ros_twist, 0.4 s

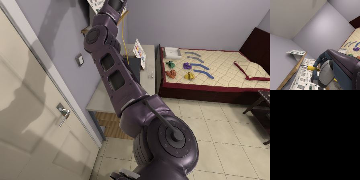R 471 -705 1679, 94 -34 5, -34 -94 0, 1, tips 10 28 91, 16 44 91, 6 38 52, -8 37 47, -18 35 43. Base. Head -65 44. Camera 85 -80 1647, 30 -64 -70, -91 -42 0

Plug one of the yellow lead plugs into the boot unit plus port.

twist: {linear: {x: 0.122, y: 0.180, z: 0.000}, angular: {x: 0.02, y: 0.09, z: 0.29}}
gripper: {position: 0.000}
thumb: {thumb_x: 0.000, thumb_y: 0.003, thumb_z: -0.004}
index: {index_x: 0.001, index_y: -0.002, index_z: -0.002}
middle: {middle_x: 0.000, middle_y: 0.000, middle_z: 0.000}
ring: {ring_x: 0.000, ring_y: 0.000, ring_z: 0.000}
little: {little_x: 0.000, little_y: 0.000, little_z: 0.000}
cmd_vel: {linear: {x: 0.000, y: 0.000}, angular: {z: 0.000}}
head: {pan: 0.00, tilt: 0.00}
